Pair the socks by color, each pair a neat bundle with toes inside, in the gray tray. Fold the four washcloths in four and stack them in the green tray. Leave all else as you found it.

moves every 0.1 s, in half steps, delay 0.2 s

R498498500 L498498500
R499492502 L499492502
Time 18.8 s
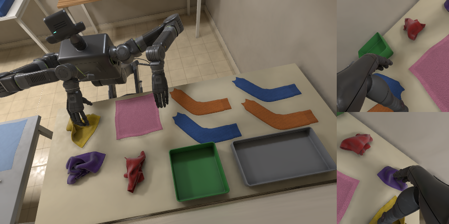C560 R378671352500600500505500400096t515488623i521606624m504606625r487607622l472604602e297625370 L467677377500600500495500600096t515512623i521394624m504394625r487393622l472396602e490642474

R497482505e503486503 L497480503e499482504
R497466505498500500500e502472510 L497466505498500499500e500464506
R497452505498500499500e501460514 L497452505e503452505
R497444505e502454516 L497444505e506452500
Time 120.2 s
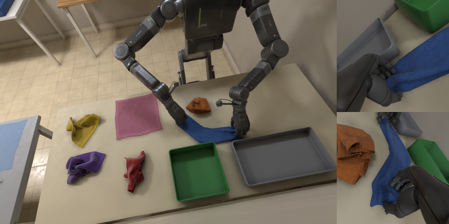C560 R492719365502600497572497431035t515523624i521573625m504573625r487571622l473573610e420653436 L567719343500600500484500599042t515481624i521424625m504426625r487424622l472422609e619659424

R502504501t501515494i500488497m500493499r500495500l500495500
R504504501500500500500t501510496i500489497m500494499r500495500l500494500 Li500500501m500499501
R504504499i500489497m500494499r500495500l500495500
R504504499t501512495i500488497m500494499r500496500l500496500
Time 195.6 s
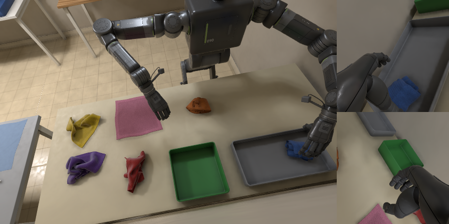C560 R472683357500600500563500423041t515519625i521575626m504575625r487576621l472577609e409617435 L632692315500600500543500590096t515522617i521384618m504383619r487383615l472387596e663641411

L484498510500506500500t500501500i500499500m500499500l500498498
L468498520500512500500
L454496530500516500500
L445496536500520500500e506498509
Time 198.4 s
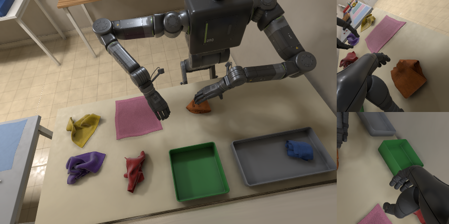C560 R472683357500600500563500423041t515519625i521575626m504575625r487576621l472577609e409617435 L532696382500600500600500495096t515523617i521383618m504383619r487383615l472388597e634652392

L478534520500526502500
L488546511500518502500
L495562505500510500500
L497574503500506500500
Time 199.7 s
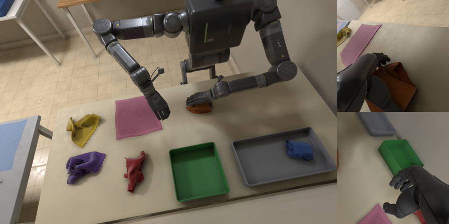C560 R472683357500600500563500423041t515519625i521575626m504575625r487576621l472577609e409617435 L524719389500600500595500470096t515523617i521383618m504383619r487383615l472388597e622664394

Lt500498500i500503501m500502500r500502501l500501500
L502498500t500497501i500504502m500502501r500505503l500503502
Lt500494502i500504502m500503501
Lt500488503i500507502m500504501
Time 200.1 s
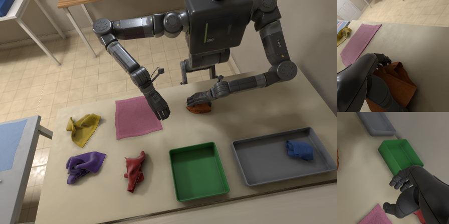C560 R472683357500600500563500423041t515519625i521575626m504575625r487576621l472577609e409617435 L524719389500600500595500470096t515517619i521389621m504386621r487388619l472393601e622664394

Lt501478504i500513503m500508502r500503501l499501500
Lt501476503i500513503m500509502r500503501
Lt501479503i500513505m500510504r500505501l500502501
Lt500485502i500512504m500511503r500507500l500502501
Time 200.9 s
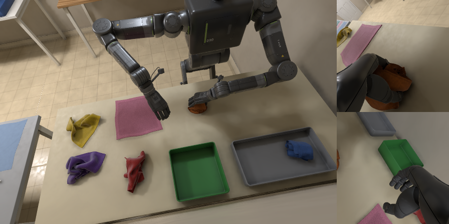C560 R472683357500600500563500423041t515519625i521575626m504575625r487576621l472577609e409617435 L524719388500600500595500470057t515482626i521414628m504406626r487401621l473403606e622664394

Lt499520499i500486499m500491500r500492500l499493497
Lt499519498i500487499m500490500r500491500l499490496
Li500491500l500493497
Li500496500l500495498
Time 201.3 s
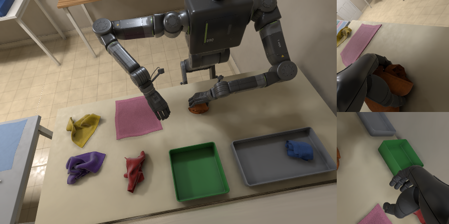C560 R472683357500600500563500423041t515519625i521575626m504575625r487576621l472577609e409617435 L524719388500600500595500470079t515498625i521406626m504404626r487403622l472406607e622664394

hold
hold
Lt501497501i500499499m500504500r500503500l500502501
hold
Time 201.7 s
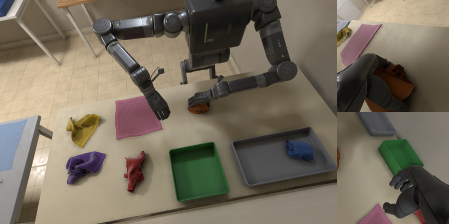C560 R472683357500600500563500423041t515519625i521575626m504575625r487576621l472577609e409617435 L524719388500600500595500470090t514506624i521403627m504400625r487399622l473401605e622664394

Lt500498500
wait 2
Li500494498
Lt500488501i500497499m500503500r500503500l500501501
Lt501477501i500503501m500506500
Lt502467499i500510502m500510500r500503500
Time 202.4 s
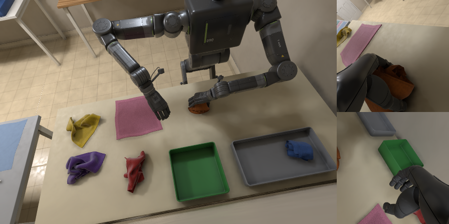C560 R472683357500600500563500423041t515519625i521575626m504575625r487576621l472577609e409617435 L524719388500600500595500470085t515504624i521405627m504403625r487402622l473403606e622664394

Lt502472496i500512500m500510499r500504500l500503501
Lt501478494i500515498m500513499r500508500l500507503
Lt500492497i500510497m500512499r500513500l500512502
Lt499501499i500504497m500508499r500510500l500509501
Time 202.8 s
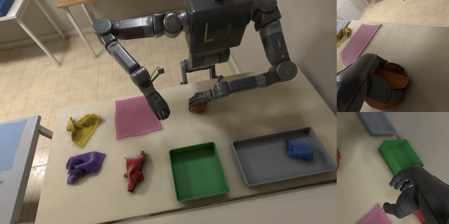C560 R472683357500600500563500423041t515519625i521575626m504575625r487576621l472577609e409617435 L524719388500600500595500470043t517472624i520415629m504413625r488406622l473405607e622664394

Lt499514503i500496499m500499500r500503500l500502500
Lt498524504i501491500m500492501r500497500l500496500
Lt499524502i501490500m500491501r500495500l501498501
Lt499517501r500497500l500499500
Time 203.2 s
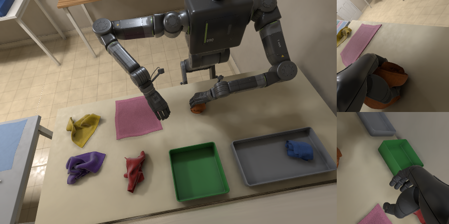C560 R472683357500600500563500423041t515519625i521575626m504575625r487576621l472577609e409617435 L524719388500600500595500470031t516469622i520423625m504423624r488417622l473416609e622664394

Lt500507500l500499500
Lm500499500l500498499
Ll499496499
Li500501500r500504500l499502499
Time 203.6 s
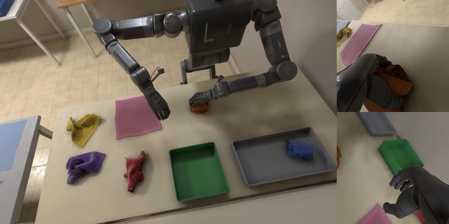C560 R472683357500600500563500423041t515519625i521575626m504575625r487576621l472577609e409617435 L524719388500600500595500470065t515493625i521413625m504414625r487413622l473414610e622664394

Lt500487499i500507500m500504500r500506500l499505499
Lt501474497i499514499m500507499
Lt502467493i499518498m500511498r500505500l500503500
Lt501480496i500514499m500511499r500508500l500507500
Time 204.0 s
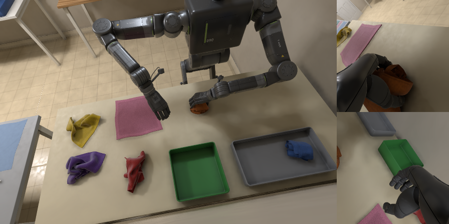C560 R472683357500600500563500423041t515519625i521575626m504575625r487576621l472577609e409617435 L524719388500600500595500470064t515492625i521414625m504414625r488415622l473414610e622664394

Lt500495499m500509500r500511500l500511500
Lt499504502i500503500m500506501r500511500l500511500
Lt499505502m500504500r500509500l500508500
Lt499505502r500507500l500505500
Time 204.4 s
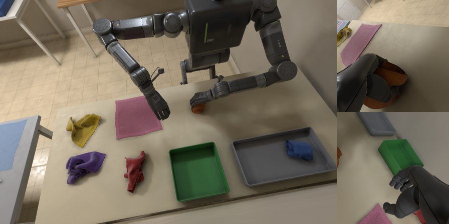C560 R472683357500600500563500423041t515519625i521575626m504575625r487576621l472577609e409617435 L524719388500600500595500470019t516464621i521432624m504427624r487425622l472424609e622664394

Li500500501m500502500l500503500
Lt500503501r500503499l500502500
Lr500503499l500502500
hold
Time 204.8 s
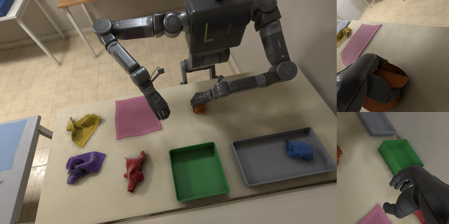C560 R472683357500600500563500423041t515519625i521575626m504575625r487576621l472577609e409617435 L524719388500600500595500470024t515471623i521433625m504432624r487434622l472433609e622664394

Lt499501500l500502500
L502500500r500502500
Lm500500501
Lt500501500
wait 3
Lt499501500i500499500m500499500r500499500l500498500
Lt499505500i500494500m500495500r500493500l500492501
Lt499509500i500490500m500490500r500487500l500486501
Lt500509500i500490500m500490500r501487500l500486500
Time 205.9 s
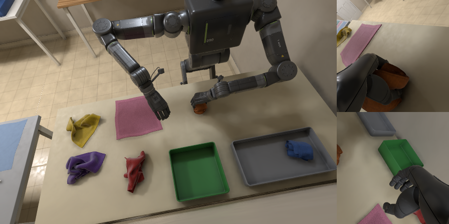C560 R472683357500600500563500423041t515519625i521575626m504575625r487576621l472577609e409617435 L524719388500600500595500470028t516475624i521433625m504432625r487436622l472435609e622664394

Lt500507500r500491500l501491499
L502498501
Lt500501500
Lr500499500
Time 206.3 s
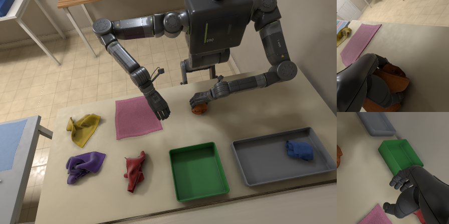C560 R472683357500600500563500423041t515519625i521575626m504575625r487576621l472577609e409617435 L524719388500600500595500470049t515485624i521422625m504421626r488422622l472419610e622664394

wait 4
L502496501
L502490501
L502480500
L504470499e503482489
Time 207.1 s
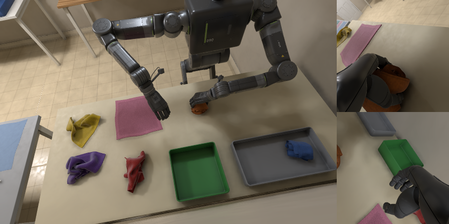C560 R472683357500600500563500423041t515519625i521575626m504575625r487576621l472577609e409617435 L524719389500600500595500470050t515486624i521421625m504420626r487420622l473418609e622664394

L506464499e505478488
L505462497e505478488
L505460497
L507458496
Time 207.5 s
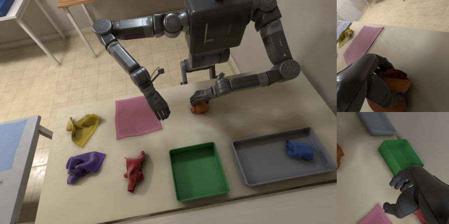C560 R472683357500600500563500423041t515519625i521575626m504575625r487576621l472577609e409617435 L525713388500600500595500470050t515486624i521421625m504420626r487420622l473418609e623661392

L510458498
L511456495
L509458496
L507464496
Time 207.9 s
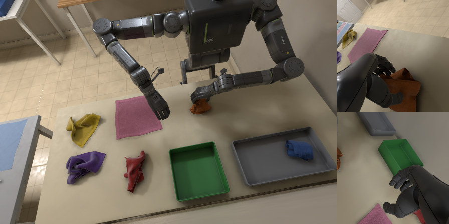C560 R472683357500600500563500423041t515519625i521575626m504575625r487576621l472577609e409617435 L526705388500600500595500470050t515486624i521421625m504420626r487420622l473418609e624658391

L506476499
L506488499
hold
hold
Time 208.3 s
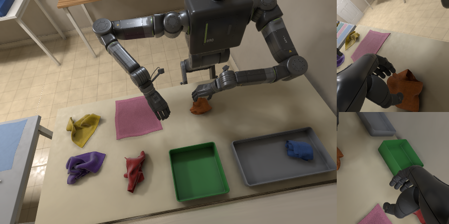C560 R472683357500600500563500423041t515519625i521575626m504575625r487576621l472577609e409617435 L527699387500600500595500470050t515486624i521421625m504420626r487420622l473418609e625654389

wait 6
Lt500505500i500494500m500495500r500495500l500495500
L500500500500498502500t500511500i500488500m500489500r500489500l500490499
Lt500516500i500484500m500485500r500485500l500487497
L500500500500496500500t500517500i500484500m500483500r500483500l500487495
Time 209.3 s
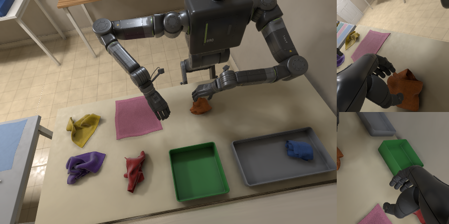C560 R472683357500600500563500423041t515519625i521575626m504575625r487576621l472577609e409617435 L527699387500600500595500470056t515488624i521417625m504417626r487417622l473415609e626654389

L500500500500496500500t500517499m500483499r500483499l500488495
L500500500500496500500t500515496i500485495m500483496r500484496l500489494
L500500498500496500500t500515493i500483491m500487494r501487494l500489492
L500500498500494500500t499515492i500488493m500487492r501487492l499487490
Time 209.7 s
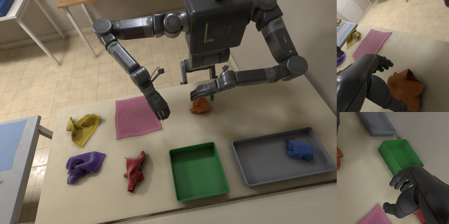C560 R472683357500600500563500423041t515519625i521575626m504575625r487576621l472577609e409617435 L527700387500600500596500473096t515510623i521399625m504395625r487395622l472397603e626654390

L500500498500494500500t500511494i500490494m500490494
L500502500500494500500t499505496r500494496l499493494
L500502500498494500500t501501499
L500502500498494500500t500500499l499496497
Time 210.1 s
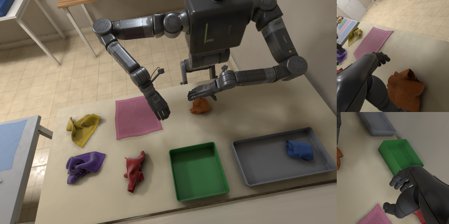C560 R472683357500600500563500423041t515519625i521575626m504575625r487576621l472577609e409617435 L526700386500600500597500476096t515527615i521382616m504380617r488380613l472386595e626655390

L500500498500494500500
L500502498500494500500
L500502498500492500500l500499499
L500502498500492502500
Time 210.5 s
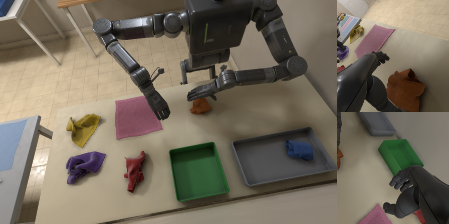C560 R472683357500600500563500423041t515519625i521575626m504575625r487576621l472577609e409617435 L526700386500600500598500480096t514527614i521380615m504378616r488378612l471383592e626655390

L500502498500492502500
L500504500500492500500t502501500
L500506500500494500500
L498508500500494500500
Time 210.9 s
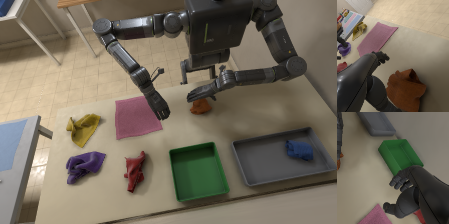C560 R472683357500600500563500423041t515519625i521575626m504575625r487576621l472577609e409617435 L525701385499600500599501486096t513527614i521380615m504378616r488378612l471382591e626656390

L500518498
L500530500500496500500
L500542500500494500500
L500548500500494500500
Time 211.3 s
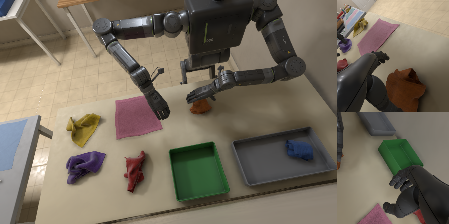C560 R472683357500600500563500423041t515519625i521575626m504575625r487576621l472577609e409617435 L525704385500600500599500489096t515527614i521380615m504378616r488378612l471382591e626657391

L498548500498494500500
L500546500498496500500
L500538500500496500500e496514507
L500530500
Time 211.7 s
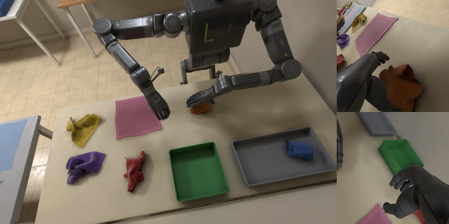C560 R472683357500600500563500423041t515519625i521575626m504575625r487576621l472577609e409617435 L524714385500600500600500494096t515527614i521380615m504378616r488378612l471382591e625662393

L500516500
hold
hold
L502498500
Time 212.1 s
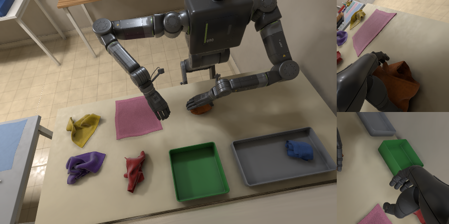C560 R472683357500600500563500423041t515519625i521575626m504575625r487576621l472577609e409617435 L524719385500600500600500495096t515527614i521380615m504378616r488378612l472382591e625665395

Lt500497501i500504502m500504502r500503502l500502502
Lt500495503i500506504m500506504r500505504l500504504
Lt500495503l500505504
Li500504503m500505503r500505503l500505504
Lt500498501i500505503m500505503r500506503l500505504
Li500505503m500505503r500505503l500505504
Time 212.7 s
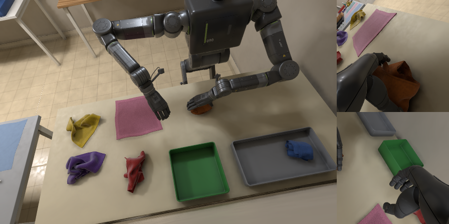C560 R472683357500600500563500423041t515519625i521575626m504575625r487576621l472577609e409617435 L524719385500600500600500495096t515523617i521385619m504384620r488382615l472386595e625665395

Lt500497502i500505503m500505503r500504503l500505504
Lt500497502i500505503m500505503r500504503l500505503
Lt500497502i500506503m500505502r500505502l500506503
Lt500495503i500506502m500505501r499506501
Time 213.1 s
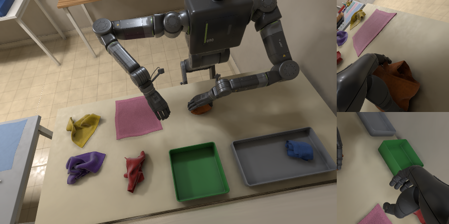C560 R472683357500600500563500423041t515519625i521575626m504575625r487576621l472577609e409617435 L524719385500600500600500495096t515520618i521390622m504390623r488389619l472392600e625665395

Lt500495503i500505502m500505501r499505501l500500501
Lt500494503i500503501m500505500r500505501
Lt500494502i500506500m500505500r500506500
Lt500494502i500505500m500504500l501501501
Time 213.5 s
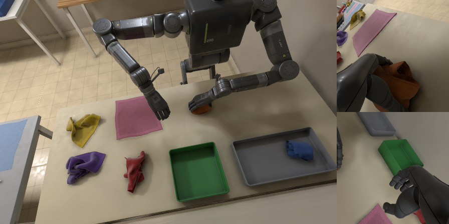C560 R472683357500600500563500423041t515519625i521575626m504575625r487576621l472577609e409617435 L524719385500600500600500495096t515516622i521397625m504396625r487395621l472398603e625665395

Lm500505500r500505500
Lt500494501i500504500m500505500r500505500
Lt500494500m500505500r500506500l500504502
Li500504500m500505500r500505500l500504502
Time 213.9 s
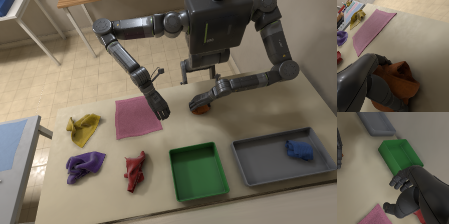C560 R472683357500600500563500423041t515519625i521575626m504575625r487576621l472577609e409617435 L524719385500600500600500495092t515509624i521403626m504402625r487402621l472397603e625665395

Lt500496500i500504500m500505500r500505500l500504502
Lt500494500i501504500m500505500r500505500l500505502
Lt500494500i501504500m500505500r500505500l500505502
Lt500495500i500504500m500505500r500505500l500505502
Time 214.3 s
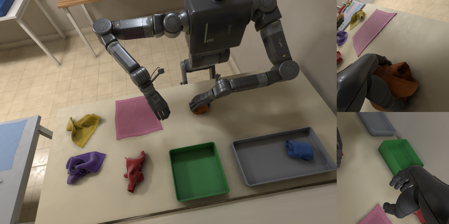C560 R472683357500600500563500423041t515519625i521575626m504575625r487576621l472577609e409617435 L524719385500600500600500495080t515503624i520409626m504408625r487408621l473404606e625665395

Lt500495500i500504500m500505500r500505500l499505501
Lt500494500i500504500m500505500r500505500
Li500504500m500505500r500505500l500504500
Lt499495500i500504500m500505500r500505500l500504500
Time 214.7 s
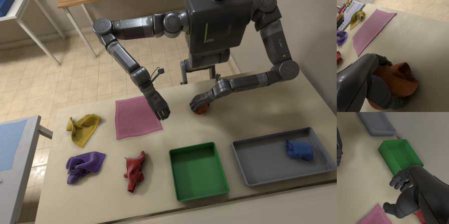C560 R472683357500600500563500423041t515519625i521575626m504575625r487576621l472577609e409617435 L524719385500600500600500495068t515496624i521414626m504415625r487415621l473412609e625665395

Lt499495500i500505500m500505500r500505500l500504500
Lt500495500i500505500m500505500r500505500l500504500
Lt500495500i500505500m500505500r500505500l500504500
Lt500495500i500505500m500505500r500505500l500504500
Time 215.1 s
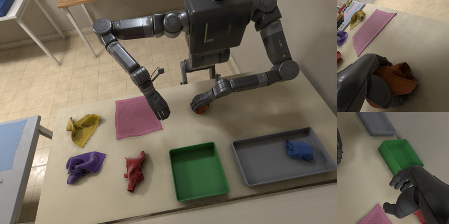C560 R472683357500600500563500423041t515519625i521575626m504575625r487576621l472577609e409617435 L524719385500600500600500495056t515490624i521419626m504421625r487421621l472418610e625665395

Lt500495500i500506500m500505500r500505500l500504500
Lt500495500i500506500m500505500r500505500l500504500
Lt500495500i500506500m500505500r500505500l500504500
Lt500495500i500506500m500506500r500505500l500504500
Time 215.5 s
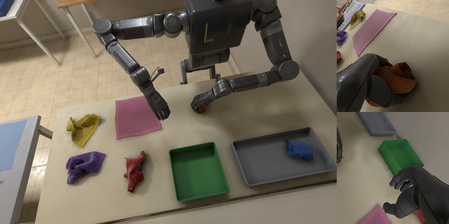C560 R472683357500600500563500423041t515519625i521575626m504575625r487576621l472577609e409617435 L524719385500600500600500495044t515485624i521426626m504427626r487427622l472423610e625665395

Lt500495500i500506500m500506500r500505500l500504500
Lt500495500i500506500m500506500r500505500l500504500
Lt500495500i500506500m500506500r500505500l500505500
Lt500494500i500507500m500506500r500505500l500505500
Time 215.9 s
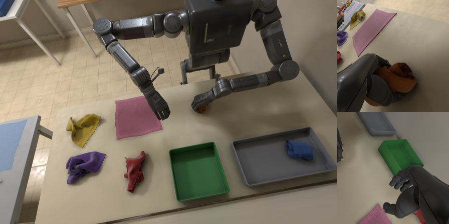C560 R472683357500600500563500423041t515519625i521575626m504575625r487576621l472577609e409617435 L524719385500600500600500495032t515480624i521433626m504433626r487433622l472428610e625665395

Lt500494499i500507499m500506499r500506500l500505500
Lt499493499i500507499m500507499r500506500l500506500
Li500507499m500507499r500506500l500506500
Lt500499500r500506499l500506500
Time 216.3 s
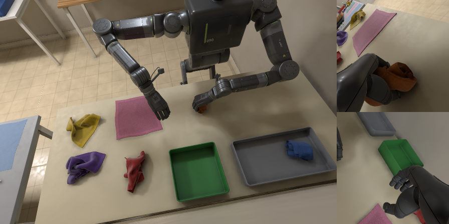C560 R472683357500600500563500423041t515519625i521575626m504575625r487576621l472577609e409617435 L524719385500600500600500495022t516477625i521440626m504440626r487439622l472434610e625665395

Li500506500m500506500r500507499l500506500
Li500506499m500506499r500506499l500506500
Li500508498m500507499r501506500l500506500
Lt500493499i499504499m500502499r501506500l501507499
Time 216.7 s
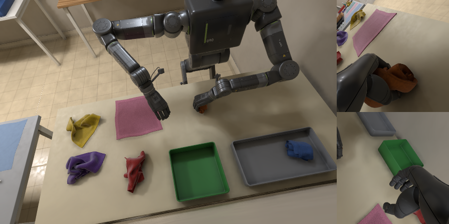C560 R472683357500600500563500423041t515519625i521575626m504575625r487576621l472577609e409617435 L524719385500600500600500495019t515478625i522445626m504445626r487445622l472442610e625665395

Lt500489499i499504499m500502499
Lt500488498i499505498
Lt500488498m501503498
Li500506498
